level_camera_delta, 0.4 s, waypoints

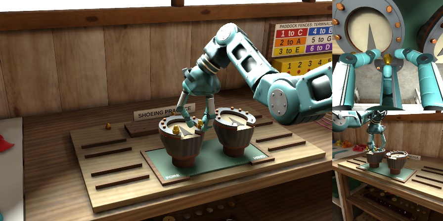R 96 386 849, 1 100 0, 100 -1 -10, 33, tips 0 -25 152, 21 12 152, -22 12 152. Base. Camera 1417, 0 38 92, 100 0 0

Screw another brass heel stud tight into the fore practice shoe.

R502500495500442500501t500500500i500500500m500500500 B500500500
